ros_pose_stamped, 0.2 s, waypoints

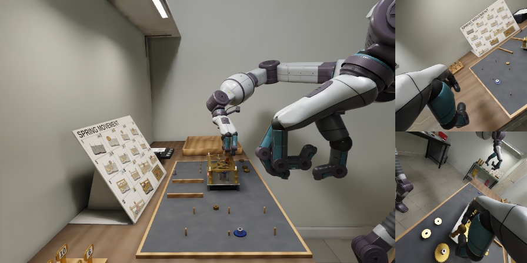R 690 -150 88, 0 0 -100, -17 99 0, 15, tips 21 33 133, 26 81 135, 9 55 82. L 637 474 210, 0 0 -100, -100 9 0, 19, tips 24 -31 133, 25 -86 135, 8 -54 93. Base. Camera 793 851 357, 3 -99 -16, -100 -2 -3
right_pose: {position: {x: 0.6904, y: -0.1496, z: 0.0877}, orientation: {x: -0.085, y: 0.996, z: 0.001, w: 0.001}}
right_gripper: {position: 0.0153}
right_thumb: {thumb_x: 0.0205, thumb_y: 0.0326, thumb_z: 0.1330}
right_index: {index_x: 0.0262, index_y: 0.0815, index_z: 0.1350}
right_middle: {middle_x: 0.0090, middle_y: 0.0551, middle_z: 0.0815}
left_pose: {position: {x: 0.6369, y: 0.4737, z: 0.2101}, orientation: {x: -0.674, y: 0.738, z: 0.002, w: 0.001}}
left_gripper: {position: 0.0187}
left_thumb: {thumb_x: 0.0239, thumb_y: -0.0308, thumb_z: 0.1333}
left_index: {index_x: 0.0253, index_y: -0.0857, index_z: 0.1350}
left_middle: {middle_x: 0.0080, middle_y: -0.0541, middle_z: 0.0927}
base: {forward: 0.0000, left: 0.0000, turn_left: 0.000}

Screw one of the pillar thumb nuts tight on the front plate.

right_pose: {position: {x: 0.6904, y: -0.1498, z: 0.0875}, orientation: {x: -0.085, y: 0.996, z: 0.001, w: 0.000}}
right_gripper: {position: 0.0167}
right_thumb: {thumb_x: 0.0236, thumb_y: 0.0323, thumb_z: 0.1334}
right_index: {index_x: 0.0258, index_y: 0.0847, index_z: 0.1348}
right_middle: {middle_x: 0.0089, middle_y: 0.0542, middle_z: 0.0897}
left_pose: {position: {x: 0.6367, y: 0.4738, z: 0.2102}, orientation: {x: -0.674, y: 0.738, z: 0.002, w: 0.001}}
left_thumb: {thumb_x: 0.0240, thumb_y: -0.0306, thumb_z: 0.1333}
left_index: {index_x: 0.0256, index_y: -0.0857, index_z: 0.1348}
left_middle: {middle_x: 0.0080, middle_y: -0.0541, middle_z: 0.0929}
base: {forward: -0.0001, left: -0.0001, turn_left: 0.000}
